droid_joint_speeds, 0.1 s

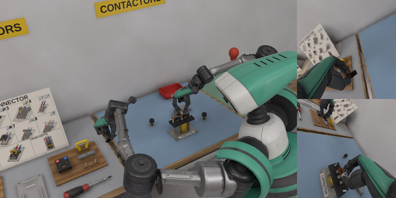R joints 146 61 -111 129 -99 67 -122, 498 -140 126, 1 0 -100, 97 23 1, 7, tips 15 36 124, 23 58 125, 6 58 125, -10 43 56, -22 41 51. L joints 123 45 -95 89 76 -68 43, 674 180 123, 0 0 -100, -100 7 0, 8, tips 14 -35 124, 24 -58 125, 7 -57 125, -10 -43 56, -22 -42 51. Torso joints 119. Base. Camera -110 856 896, 54 -67 -51, -81 -58 -9

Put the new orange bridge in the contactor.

[0.01, -0.02, 0.00, 0.03, -0.05, 0.05, 0.12, 1.00, 0.000, 0.000, 0.000, 0.000, 0.000, 0.000, 0.000, 0.000, 0.000, 0.000, 0.000, 0.000, 0.000, 0.000, 0.000, 0.00, 0.00, 0.00, 0.01, 0.00, 0.00, 0.01, 1.00, 0.000, 0.000, 0.000, 0.000, 0.000, 0.000, 0.000, 0.000, 0.000, 0.000, 0.000, 0.000, 0.000, 0.000, 0.000, 0.000, 0.000, 0.000, 0.00]
